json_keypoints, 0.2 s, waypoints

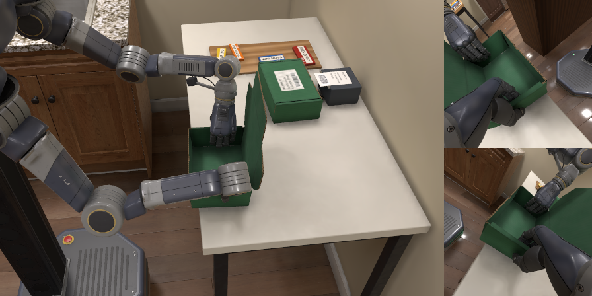R 554 -199 44, 0 0 -100, 8 100 0, 7, tips 16 43 122, 21 65 124, 4 66 123, -12 66 121, -27 68 109. L 553 46 31, -7 25 -97, 14 96 24, 4, tips 16 -37 123, 21 -56 124, 5 -56 124, -12 -55 121, -27 -57 109. Base. Camera 456 -930 973, 9 70 -71, 99 -12 0
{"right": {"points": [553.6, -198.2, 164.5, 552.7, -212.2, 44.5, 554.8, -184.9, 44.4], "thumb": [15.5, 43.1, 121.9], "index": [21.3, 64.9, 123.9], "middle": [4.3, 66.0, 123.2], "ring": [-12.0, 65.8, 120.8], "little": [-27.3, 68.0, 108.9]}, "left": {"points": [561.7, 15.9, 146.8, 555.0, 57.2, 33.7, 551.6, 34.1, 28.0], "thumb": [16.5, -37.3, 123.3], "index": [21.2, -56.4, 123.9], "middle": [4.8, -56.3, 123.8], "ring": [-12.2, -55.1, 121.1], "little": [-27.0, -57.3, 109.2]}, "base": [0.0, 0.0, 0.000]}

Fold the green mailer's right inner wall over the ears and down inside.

{"right": {"points": [561.3, -178.4, 163.6, 560.6, -187.9, 43.5, 561.9, -167.9, 43.6], "thumb": [19.4, 67.7, 109.0], "index": [20.5, 54.4, 120.5], "middle": [4.5, 63.3, 122.1], "ring": [-12.6, 63.1, 119.7], "little": [-27.4, 68.6, 108.8]}, "left": {"points": [565.3, 27.1, 143.5, 557.9, 66.8, 30.0, 555.1, 47.5, 25.3], "thumb": [19.5, -68.1, 108.4], "index": [20.2, -43.2, 118.7], "middle": [4.9, -50.0, 120.9], "ring": [-12.0, -51.4, 119.2], "little": [-27.0, -57.2, 109.3]}}
